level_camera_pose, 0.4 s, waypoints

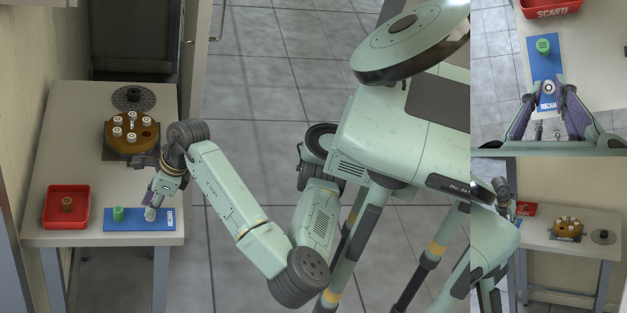R -73 1018 869, -29 96 1, 4 0 100, 23. Camera 1919, 8 69 72, 99 -12 0
R482755467471596501504500600023

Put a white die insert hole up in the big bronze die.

R482750467471596501504500600015
